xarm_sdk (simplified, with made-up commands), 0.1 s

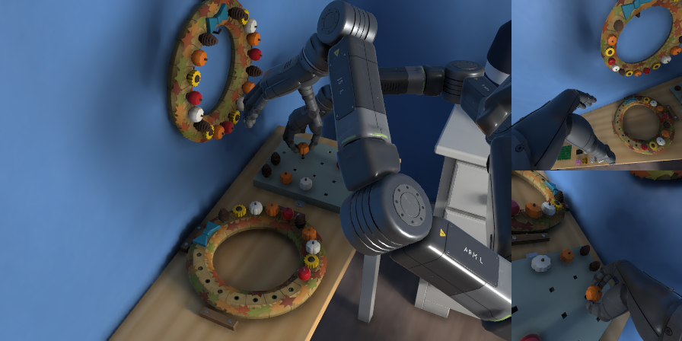R 541 -432 70, 0 0 -100, 96 27 0, 27, tips 15 25 124, 24 66 125, 6 66 125, -10 41 64, -21 39 58. L 501 -13 481, 0 0 -100, -100 0 0, 96, tips 15 12 123, 21 -106 124, 4 -106 125, -13 -107 122, -28 -104 102. Base. Camera 315 853 1139, 21 -72 -66, -97 -23 -5
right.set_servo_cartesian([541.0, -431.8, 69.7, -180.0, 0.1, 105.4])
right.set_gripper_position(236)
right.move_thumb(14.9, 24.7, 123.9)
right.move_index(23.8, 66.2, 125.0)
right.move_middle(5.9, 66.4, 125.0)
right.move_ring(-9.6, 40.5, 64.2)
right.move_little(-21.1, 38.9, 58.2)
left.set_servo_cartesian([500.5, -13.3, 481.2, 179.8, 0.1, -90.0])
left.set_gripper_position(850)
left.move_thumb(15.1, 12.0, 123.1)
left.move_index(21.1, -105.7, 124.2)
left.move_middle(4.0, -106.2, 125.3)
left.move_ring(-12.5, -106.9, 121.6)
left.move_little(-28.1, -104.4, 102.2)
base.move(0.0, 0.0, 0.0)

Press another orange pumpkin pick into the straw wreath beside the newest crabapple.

right.set_servo_cartesian([538.8, -408.6, 98.1, -180.0, 0.0, 105.4])
right.set_gripper_position(104)
right.move_thumb(16.8, 44.7, 119.1)
right.move_index(22.7, 57.3, 123.0)
right.move_middle(5.4, 56.6, 122.1)
right.move_ring(-9.6, 40.6, 61.2)
right.move_little(-20.0, 38.8, 56.3)
left.set_servo_cartesian([500.3, -13.1, 481.3, 179.9, 0.1, -90.0])
base.move(0.0, -0.1, 0.0)
